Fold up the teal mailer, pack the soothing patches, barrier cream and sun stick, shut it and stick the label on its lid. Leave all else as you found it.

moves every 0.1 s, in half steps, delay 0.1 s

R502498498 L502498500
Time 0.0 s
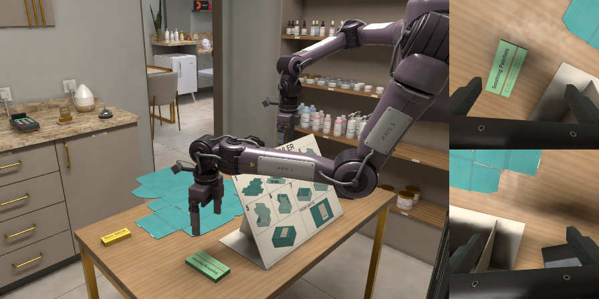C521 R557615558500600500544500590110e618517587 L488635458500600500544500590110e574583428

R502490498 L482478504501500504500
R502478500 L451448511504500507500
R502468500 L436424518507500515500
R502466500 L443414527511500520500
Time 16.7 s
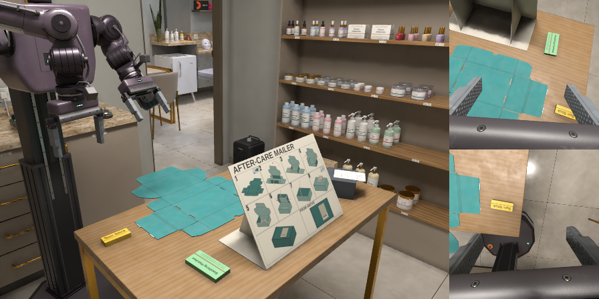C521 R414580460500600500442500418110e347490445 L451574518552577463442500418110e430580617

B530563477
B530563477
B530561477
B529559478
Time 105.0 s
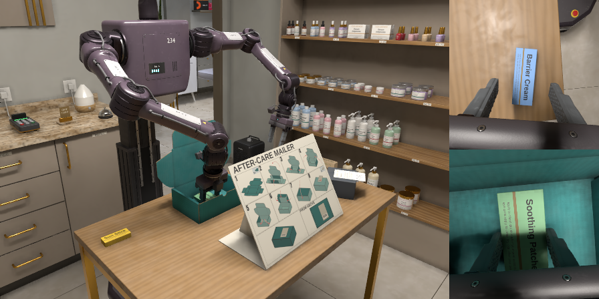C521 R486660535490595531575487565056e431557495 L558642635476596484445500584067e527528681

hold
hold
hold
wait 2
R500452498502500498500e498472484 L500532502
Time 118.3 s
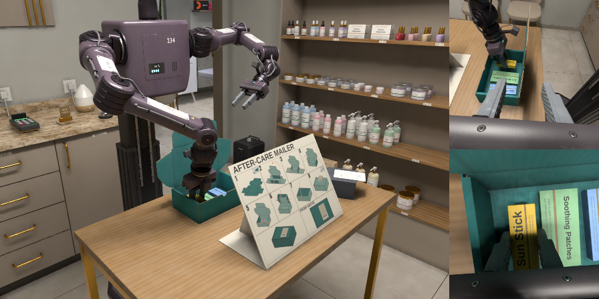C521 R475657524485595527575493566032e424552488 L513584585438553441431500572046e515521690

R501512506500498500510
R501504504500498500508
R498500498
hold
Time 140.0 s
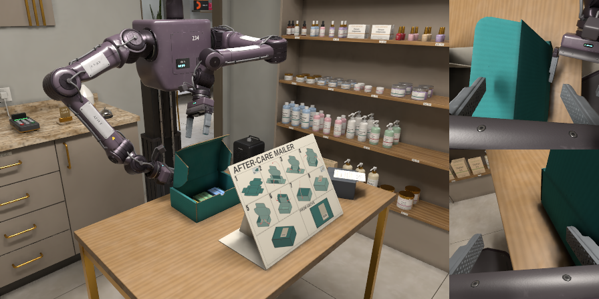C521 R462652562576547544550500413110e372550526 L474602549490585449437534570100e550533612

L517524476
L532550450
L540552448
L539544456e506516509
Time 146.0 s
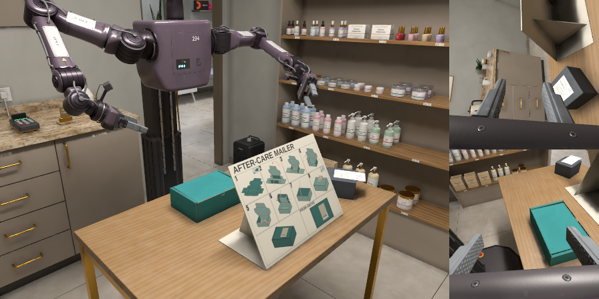C521 R429589537576547544550500413110e347498560 L591581602504534406481592533048e540528721

L578456564480504484500
L576456563480504486497
L574456563480504486500
L569458560480504486500
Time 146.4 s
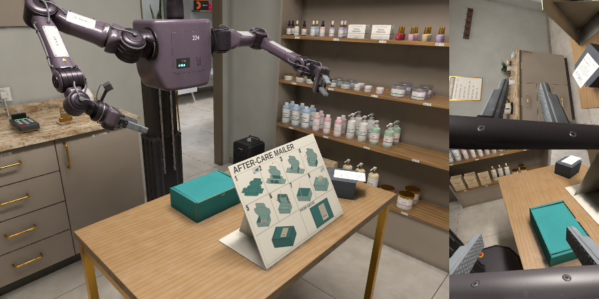C521 R429589537576547544550500413110e347498560 L611570617503517402494598517040e541529720

L541474536488502490500
L513490511
hold
hold
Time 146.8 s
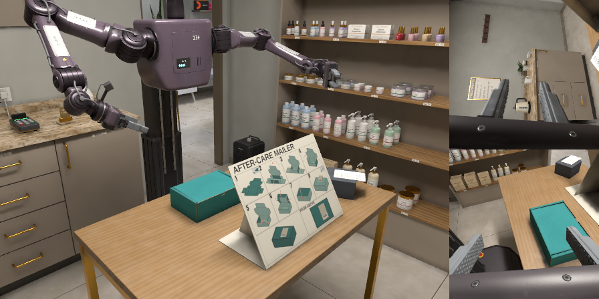C521 R429589537576547544550500413110e347498560 L620566624502510401500600510040e544529718

hold
hold
B501503496
B504510484
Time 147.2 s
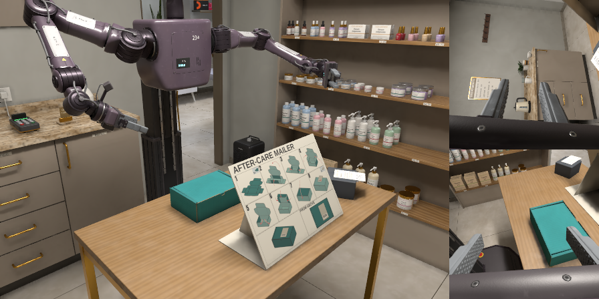C521 R429589537576547544550500413110e347498560 L619566624503510401500600510040e544529718

B509520468
B514530453
B518537442
B520541436
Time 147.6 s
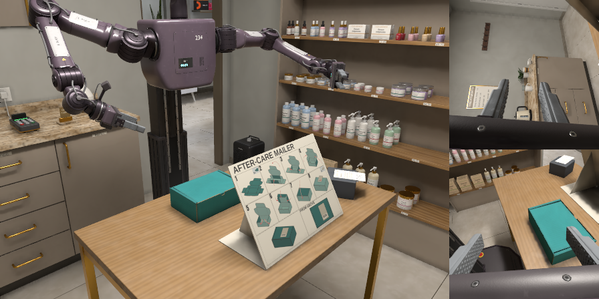C521 R427589542581547535540500408110e351498577 L626566607492510401501599510040e567529707

B520542434
L496498499 B519540437
B516535445
B513527456
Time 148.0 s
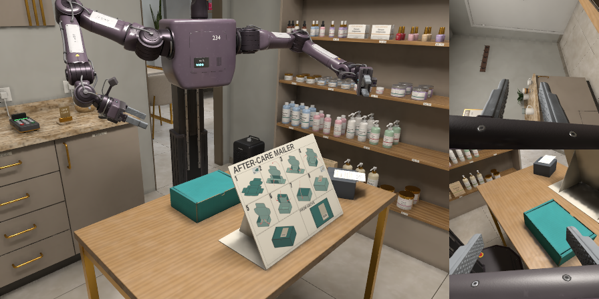C521 R430589551586547521523500403110e358498596 L638567580474510404502600509040e591529692

B508518471
B504508487
hold
hold
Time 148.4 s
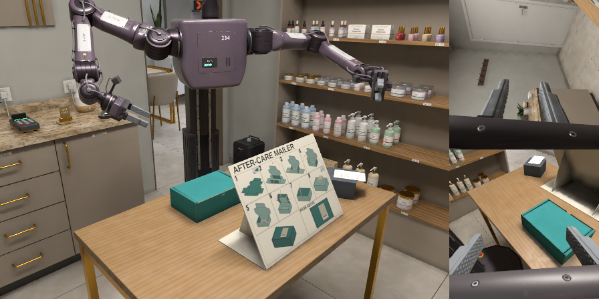C521 R431589555587547512514500401110e363498607 L640567564465510407503600509040e605529681

hold
hold
hold
hold
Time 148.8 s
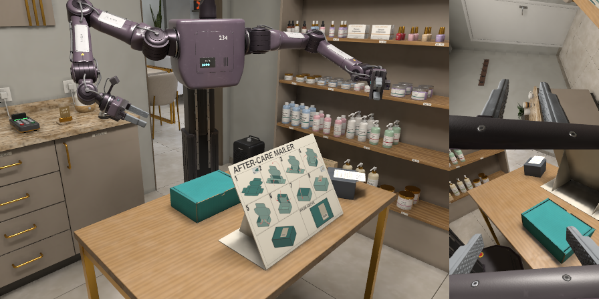C521 R430589556587547512514500401110e363498607 L639566565465510407504600509040e604529681

hold
hold
hold
hold
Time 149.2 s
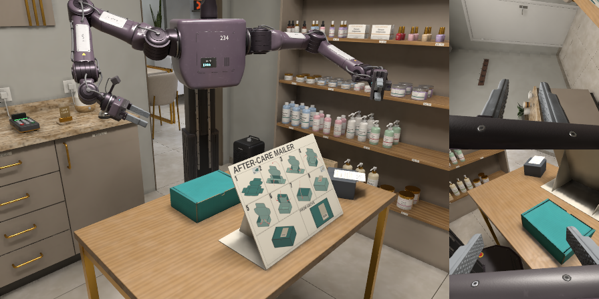C521 R430589555587547513514500401110e363498607 L640566565465510407504600509040e604529681

R498504500 L498504500
R500514500e500516498 L498514500e502516498
R498528502e500530502 L498526502e500530500
R498538502e500540502 L498534502e500540500
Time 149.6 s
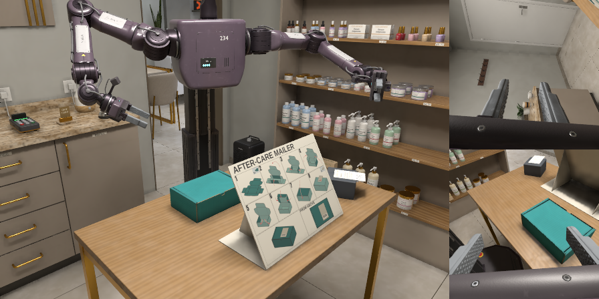C521 R430591555587547513514500401110e363499607 L639568565465510407504600509040e605530681

R498544502e500546498 L498544502e502544498
R498552502e498548492 L498550502e503544493
R498552500e498548492 L498548500e503544493
R498544500e500546498 L498544500e502544498
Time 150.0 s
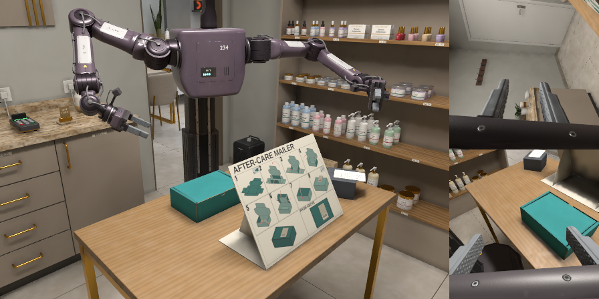C521 R430602556587547513514500401110e363512606 L639580565465510407504599509040e605542680

R498544500e500544500 L498542500e500544498
R498542502e500544500 L497542503e500544500
R498542502e500544500 L497540503e500544500
R498544502e500546498 L498542502e502544498
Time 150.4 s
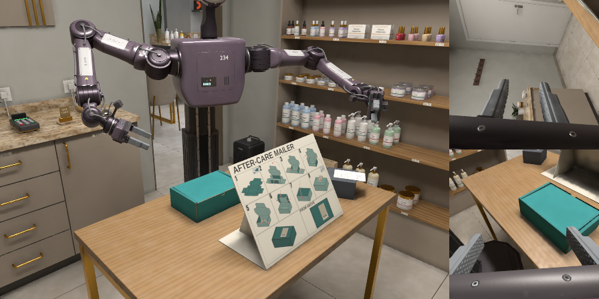C521 R430611555587547513514500401110e363519606 L639588565465510407504600509040e605549680

R498544500e500544498 L498542502e502544498
R498544500e500544498 L498540500e502544498
R498542502e500544500 L498542500e500544498
R498540502e500542500 L498540500e500542498
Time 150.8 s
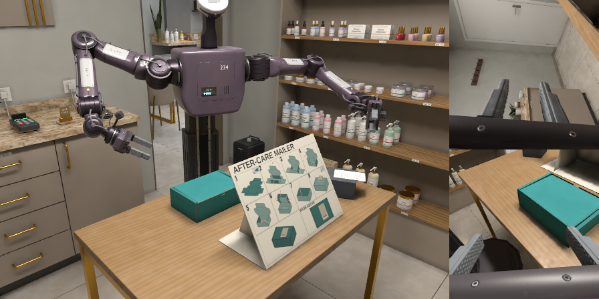C521 R430621555587547513514500401110e363529606 L639598565465510407504600509040e605559680

R498538500e500540502 L498536502e500540500
R498540500e500542500 L498538502e500542500
R498538502e500542502 L498538502e498544502
R498528502e502538508 L498526500e497542505
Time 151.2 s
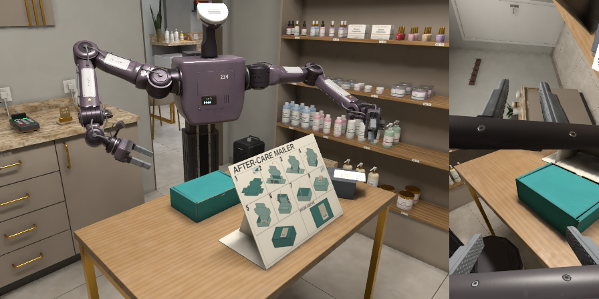C521 R430631555587547513514500401110e363540606 L639608565465510407504600509040e605571680

R498518500e501526506 L498516502e497524503
L498506502e500510500
R498500502
R498500502
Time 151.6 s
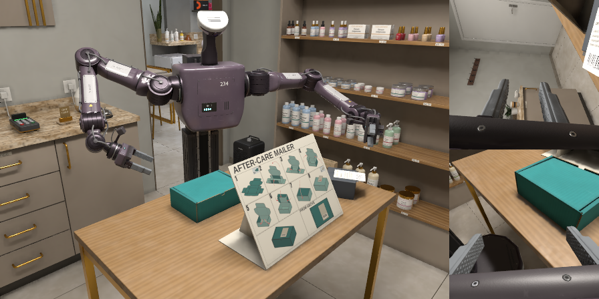C521 R430634555587547513514500401110e363543607 L639612565465510407503600509040e604575681

hold
hold
L498540502
L497582505
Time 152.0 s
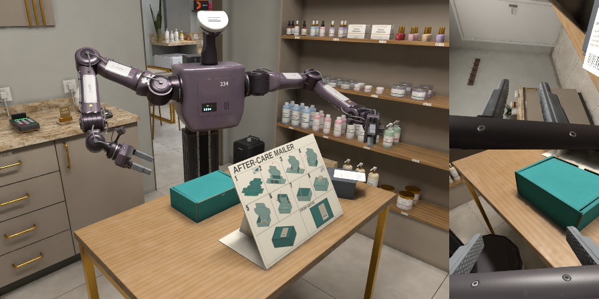C521 R430634555587547513514500401110e363543607 L640612565466510407504600509040e604575681

L499592504
L499584504e529518401
L493582504e517546412
L489586507498502500500e505574421
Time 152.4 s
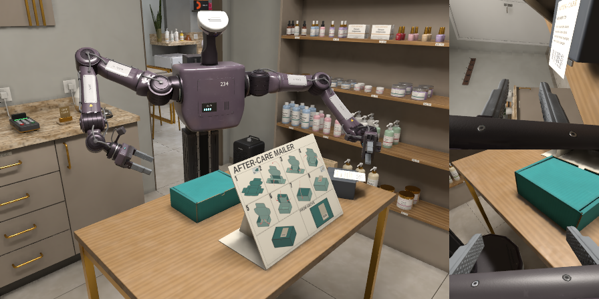C521 R430634555587547513514500401110e363543607 L640632565465511407504599510040e610576665

L489568507e497572441
L493532504e496538474
hold
hold
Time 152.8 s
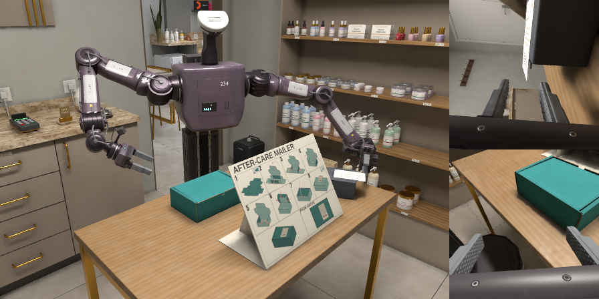C521 R430634555587547513514500401110e363543607 L639644566465510407504600509040e610588653

hold
hold
L485502479500498502500
L474504459500496502500e503480512
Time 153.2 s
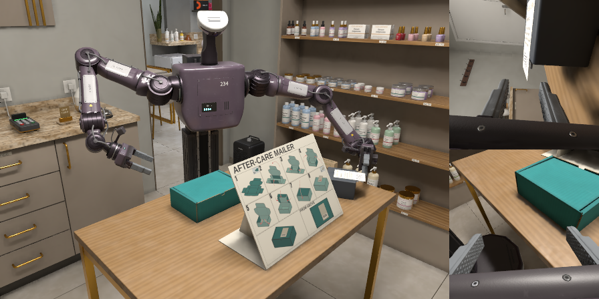C521 R430634555587547513514500401110e363543607 L638644566465510407504600509040e610588653

L477502460e501488512
L484502473
L493500485
hold
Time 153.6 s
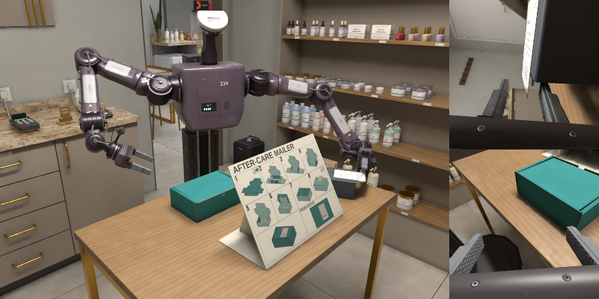C521 R430634555587547513514500401110e363543607 L634645558466510406503600509040e611586654

hold
L498498502500500500460
hold
L498498500
hold
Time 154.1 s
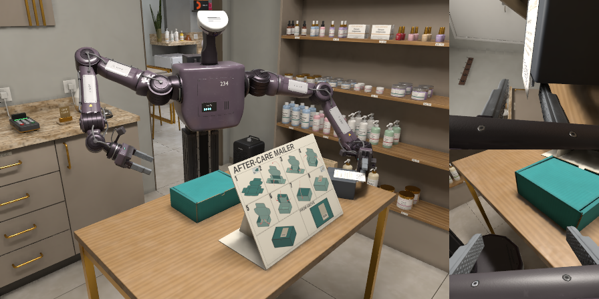C521 R430634555587547513514500401110e363543607 L634645557466510406503600509030e611586654

hold
hold
hold
hold
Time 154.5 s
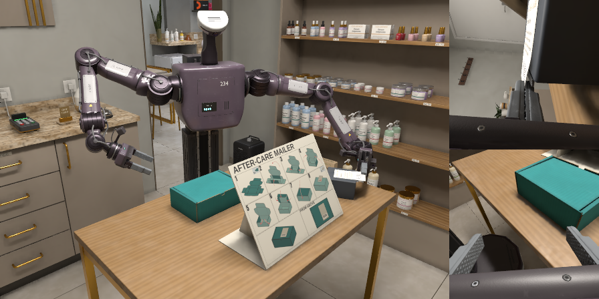C521 R430634555587547513514500401110e363543607 L634645557466510406503600509000e611586654

L498494500
L502476500
L506454499
L510444498
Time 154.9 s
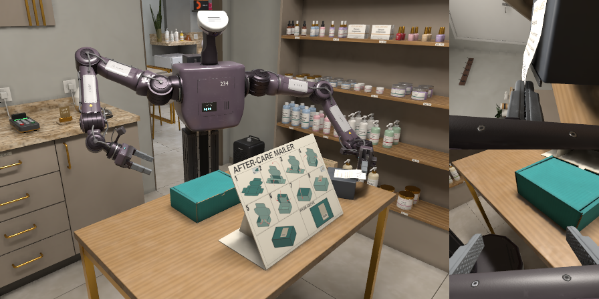C521 R430634555587547513514500401110e363543607 L635641557466509406502600509000e611584655

L510446498
L516446496
L520450496
L512470497
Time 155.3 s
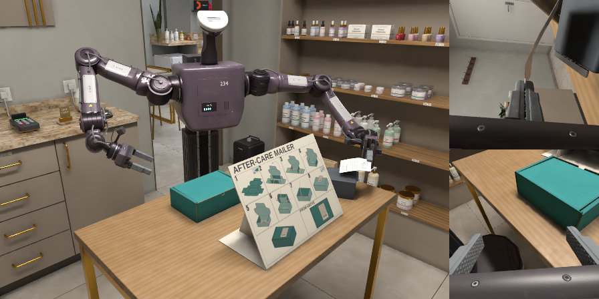C521 R430634555587547513514500401110e363543607 L638630556466510406503600509000e611578662

hold
hold
L454498506500502498500
L406498511500506500500
